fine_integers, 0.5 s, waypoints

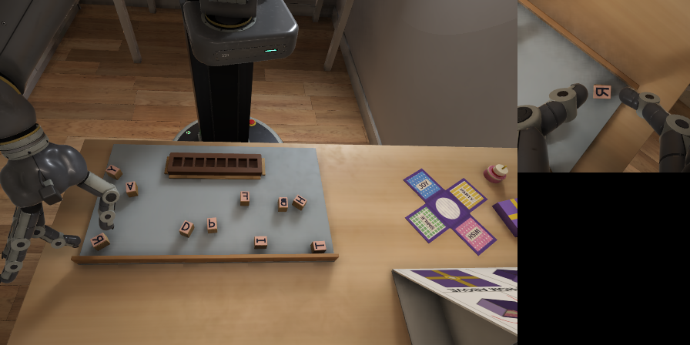R 552 -375 879, 39 12 -91, 35 -94 3, 36, tips 0 -31 176, 30 122 159, 0 28 178, -30 122 159. Camera 824 -160 1406, -51 20 -84, 27 96 7
55207,-37491,87870,-29750,-5442,-6475,3593,0,-3084,17572,3034,12221,15923,0,2839,17781,-3034,12204,15938

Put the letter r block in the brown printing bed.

55209,-37519,84848,-29806,-5344,-6493,3510,0,-3006,17559,3034,12421,15723,0,2818,17862,-3034,12592,15552
